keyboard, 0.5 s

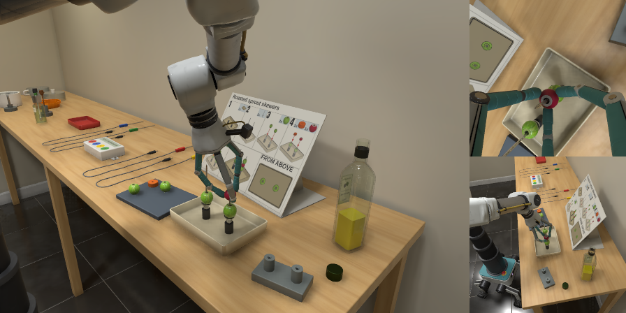R -10 360 686, 25 94 25, -65 35 -67, 23, tips 0 -17 199, 16 10 199, -15 9 199. Camera 474, 0 36 93, 100 0 0

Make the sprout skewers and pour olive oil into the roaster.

> f7 z4 thumb 0 -5 1 index 8 4 2 middle -8 4 2
